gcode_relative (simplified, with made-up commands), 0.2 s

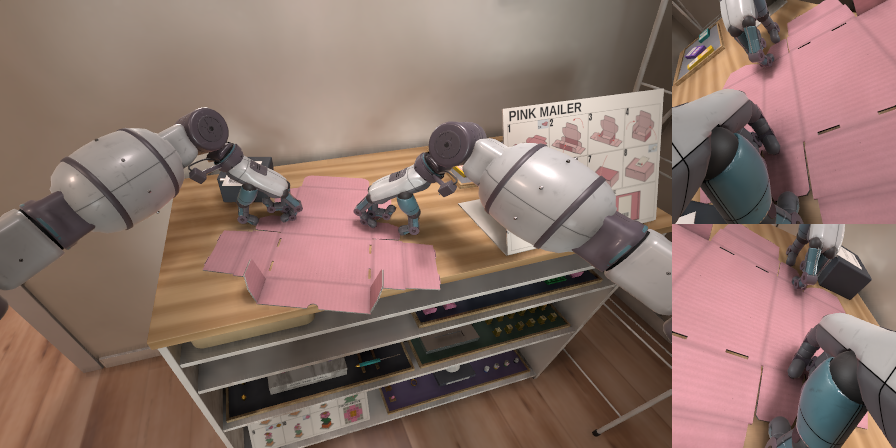R 797 -118 2, -2 -4 -100, 35 93 -5, 31, tips 23 21 136, 25 91 133, 9 54 93. L 824 157 2, -1 4 -100, -15 99 4, 31, tips 23 -21 136, 25 -92 133, 8 -55 93. Base. Head 0 41. Camera 227 0 512, 76 0 -65, 0 -100 0

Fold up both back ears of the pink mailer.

T1 G91 G1 X-0.4 Y-0.4 Z4.7 A-7.0 B2.7 C0.0 S27.6
T1 M100 (thumb) -1.0 0.1 1.1
T2 G91 G1 X-0.8 Y1.2 Z4.7 A7.5 B1.1 C0.0 S16.0
T2 M100 (thumb) -0.6 -1.9 0.5
T2 M100 (index) 0.4 2.0 -0.7
T2 M100 (middle) 0.0 0.0 -1.5
